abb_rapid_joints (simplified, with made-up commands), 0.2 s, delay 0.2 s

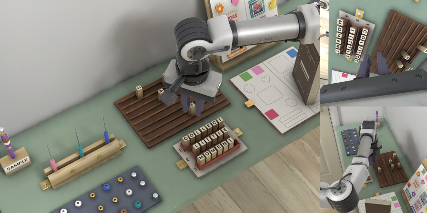R joints 45 101 -88 101 -81 92 -57, 745 50 832, 2 -5 -100, 91 40 0, 19. Torso joints 498. Camera 247 573 1769, 46 -40 -79, -67 -74 -2
MoveAbsJ [44.5,100.8,-87.6,101.5,-81.4,92.0,-56.7], v10, fine, tool0;
g_MoveTo 18.6;
Set_torso [497.8];

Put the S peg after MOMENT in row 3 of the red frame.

MoveAbsJ [31.4,98.8,-90.0,78.0,-87.6,90.2,-103.4], v500, fine, tool0;
